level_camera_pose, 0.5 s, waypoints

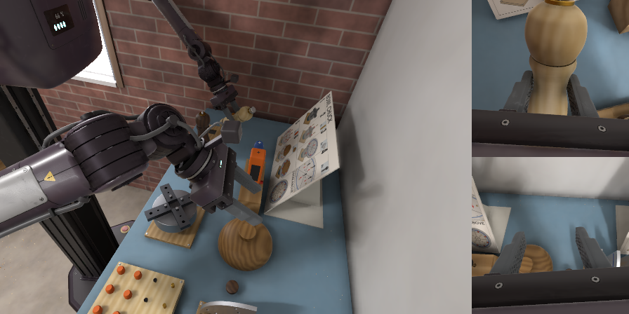R 60 362 276, 74 67 -4, -6 0 -100, 60. L 43 561 845, 55 80 -26, -52 8 -85, 41. Base. Camera 680, 5 67 74, 100 -8 0
R515590319574567496494500400060 L511640461555580474448508415041 B500500500

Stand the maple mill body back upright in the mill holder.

L495635466589539477475500403001
